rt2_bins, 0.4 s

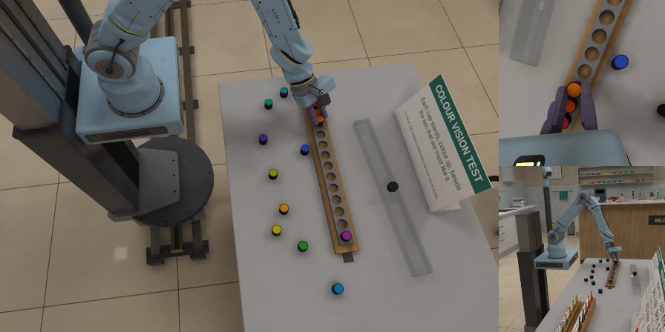R 547 -184 56, 32 -51 -79, -85 -53 0, 21. Base. Camera 320 -659 837, 4 42 -91, 99 -13 -2

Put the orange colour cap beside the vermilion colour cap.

0 128 128 118 128 128 128 253 128 128 128
